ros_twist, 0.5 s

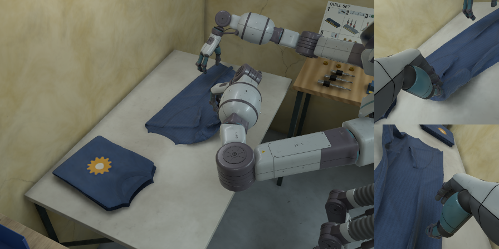R 904 -351 903, -3 -8 -100, 41 91 -8, 74, tips 21 10 153, 29 105 155, 6 105 155. L 695 12 950, 0 1 -100, -99 16 0, 0, tips 21 -48 155, 30 -65 156, 6 -62 155. Base. Camera 253 1228 1989, 34 -67 -66, -90 -44 -1

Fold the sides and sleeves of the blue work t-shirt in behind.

right_twist: {linear: {x: 0.000, y: 0.000, z: 0.000}, angular: {x: 0.00, y: 0.00, z: 0.00}}
right_gripper: {position: 0.075}
right_thumb: {thumb_x: 0.000, thumb_y: 0.000, thumb_z: 0.000}
right_index: {index_x: 0.000, index_y: 0.000, index_z: 0.000}
right_middle: {middle_x: 0.000, middle_y: 0.000, middle_z: 0.000}
left_twist: {linear: {x: 0.067, y: 0.001, z: 0.016}, angular: {x: 0.00, y: 0.00, z: 0.00}}
left_gripper: {position: 0.000}
left_thumb: {thumb_x: 0.000, thumb_y: 0.000, thumb_z: 0.000}
left_index: {index_x: 0.000, index_y: 0.000, index_z: 0.000}
left_middle: {middle_x: 0.000, middle_y: 0.000, middle_z: 0.000}
cmd_vel: {linear: {x: 0.000, y: 0.000}, angular: {z: 0.000}}
